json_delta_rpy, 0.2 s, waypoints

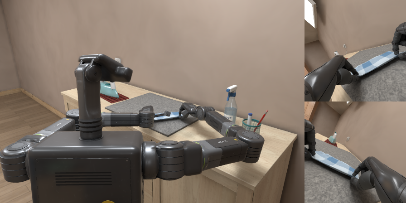R 675 -333 35, 50 34 -79, 80 18 58, 0, tips 16 41 123, 17 55 124, 6 45 63, -10 43 56, -22 42 51. L 640 -171 36, 59 -14 -79, -80 -16 -57, 0, tips 12 -41 126, 16 -54 126, 6 -45 63, -11 -43 56, -22 -42 51. Camera -501 -185 566, 94 1 -35, 1 -100 -2

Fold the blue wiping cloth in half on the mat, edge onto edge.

{"right": {"position": {"x": 0.2, "y": -0.1, "z": 0.1}, "grip": 0.01, "thumb": {"thumb_x": -1.0, "thumb_y": -9.0, "thumb_z": 1.0}, "index": {"index_x": -2.0, "index_y": 7.0, "index_z": 1.0}, "middle": {"middle_x": 0.0, "middle_y": -1.0, "middle_z": 6.0}, "ring": {"ring_x": 0.0, "ring_y": -2.0, "ring_z": 5.0}, "little": {"little_x": 1.0, "little_y": -3.0, "little_z": 5.0}}, "left": {"position": {"x": 0.1, "y": 0.0, "z": 0.2}, "thumb": {"thumb_x": 3.0, "thumb_y": 7.0, "thumb_z": -1.0}, "index": {"index_x": -1.0, "index_y": -9.0, "index_z": 1.0}, "middle": {"middle_x": 0.0, "middle_y": 2.0, "middle_z": 8.0}, "ring": {"ring_x": 1.0, "ring_y": 2.0, "ring_z": 7.0}, "little": {"little_x": 1.0, "little_y": 2.0, "little_z": 6.0}}}
